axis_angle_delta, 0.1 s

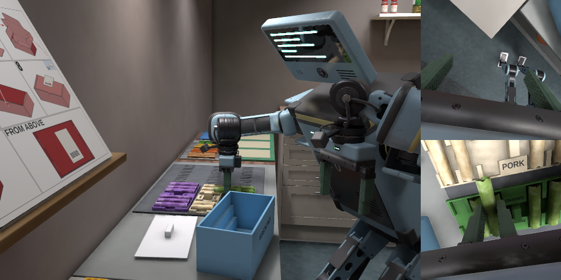R 410 -211 73, 0 0 -100, -49 -87 0, 19. L 401 358 230, 0 0 -100, 0 -100 0, 110. Base. Camera 940 996 519, -35 -91 -21, -93 36 0

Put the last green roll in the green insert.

right position: -0.1 5.7 -0.2; rotation: 0.99 -0.14 0.00 0.5; gripper: 1.9
left position: 0.0 0.0 0.0; rotation: -0.92 -0.40 -0.01 0.1
base: 0.0 0.0 0.0
